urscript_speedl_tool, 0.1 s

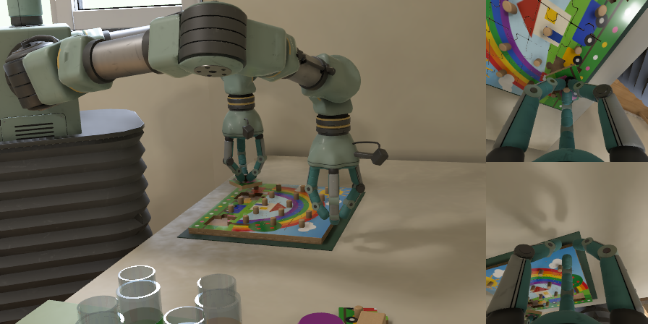R 147 378 1098, 0 100 0, -93 0 -37, 22, tips 0 -19 147, 17 10 147, -17 10 147. L -14 375 1382, 0 100 0, -79 0 -62, 7, tips 0 10 146, 10 -5 147, -11 -6 146. Base. Camera 439, -1 24 97, 100 5 0

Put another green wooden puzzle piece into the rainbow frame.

speedl(in_tool([0.252, 0.103, -0.002, 0.00, 0.00, 0.00]), a=5) # right
rq_move(216) # right
set_thumb([0.000, 0.000, 0.000]) # right
set_index([0.000, 0.000, 0.000]) # right
set_middle([0.000, 0.000, 0.000]) # right
speedl(in_tool([0.122, 0.119, 0.001, 0.01, -0.03, 0.86]), a=5) # left
rq_move(255) # left
set_thumb([0.000, 0.000, 0.000]) # left
set_index([0.000, 0.000, 0.000]) # left
set_middle([0.000, 0.000, 0.000]) # left
set_base([0.000, 0.000, 0.00])
